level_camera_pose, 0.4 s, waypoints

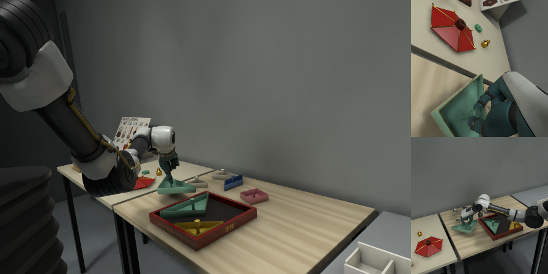R -167 330 1019, 16 98 13, -28 -8 96, 4, tips 16 32 124, 16 58 126, 7 45 62, -10 43 56, -22 42 51. Base. Camera 408, -2 17 99, 100 9 0
R458583505516598513472492596004t500500500i500500500m500500500r500500500l500500500 B500500500

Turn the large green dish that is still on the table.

R458591505516598513472492596000t501513496i502488495
